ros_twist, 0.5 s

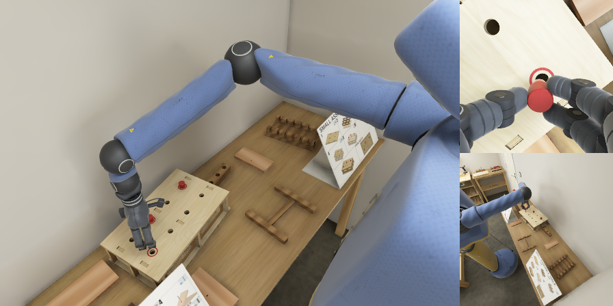R 695 281 183, -5 2 -100, -85 52 6, 15, tips 0 -19 175, 15 20 178, -15 18 177. Base. Camera 45 472 1083, 56 -49 -67, -70 -72 -5

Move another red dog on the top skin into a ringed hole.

twist: {linear: {x: -0.003, y: 0.002, z: -0.017}, angular: {x: 0.00, y: 0.00, z: 0.00}}
gripper: {position: 0.000}
thumb: {thumb_x: 0.000, thumb_y: -0.005, thumb_z: 0.002}
index: {index_x: 0.000, index_y: 0.000, index_z: 0.000}
middle: {middle_x: 0.000, middle_y: 0.001, middle_z: 0.002}
cmd_vel: {linear: {x: 0.000, y: 0.000}, angular: {z: 0.002}}
